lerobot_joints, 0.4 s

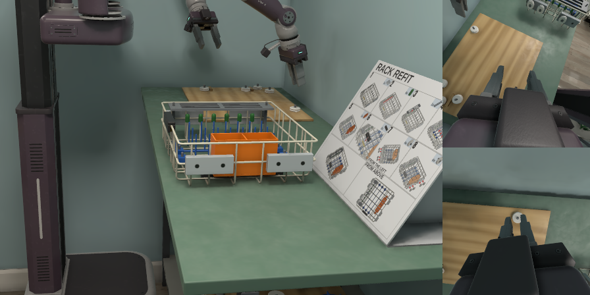R joints -8 74 18 27 3 41 -8, 693 -87 110, 33 8 -94, 25 -97 0, 20. L joints 6 2 68 85 74 45 -145, 417 73 205, 20 -66 -72, -96 -27 -1, 52. Torso joints 874. Base. Camera 95 -1830 459, 19 93 -31, 98 -18 4
{"right_j1.pos": -8.5, "right_j2.pos": 73.8, "right_j3.pos": 17.7, "right_j4.pos": 27.4, "right_j5.pos": 2.8, "right_j6.pos": 41.5, "right_j7.pos": -7.9, "right_grip.pos": 21, "left_j1.pos": 5.7, "left_j2.pos": 1.8, "left_j3.pos": 68.2, "left_j4.pos": 84.9, "left_j5.pos": 74.4, "left_j6.pos": 44.8, "left_j7.pos": -144.8, "left_grip.pos": 56, "t1.pos": 874.5, "forward.pos": 0.0, "left.pos": 0.0, "turn_left.pos": 0.0}

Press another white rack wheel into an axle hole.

{"right_j1.pos": -8.5, "right_j2.pos": 83.2, "right_j3.pos": 13.8, "right_j4.pos": 23.1, "right_j5.pos": 2.9, "right_j6.pos": 40.1, "right_j7.pos": -8.0, "right_grip.pos": 21, "left_j1.pos": 5.8, "left_j2.pos": 1.7, "left_j3.pos": 68.2, "left_j4.pos": 84.9, "left_j5.pos": 74.4, "left_j6.pos": 44.9, "left_j7.pos": -144.9, "left_grip.pos": 56, "t1.pos": 874.6, "forward.pos": 0.0, "left.pos": -0.1, "turn_left.pos": 0.0}
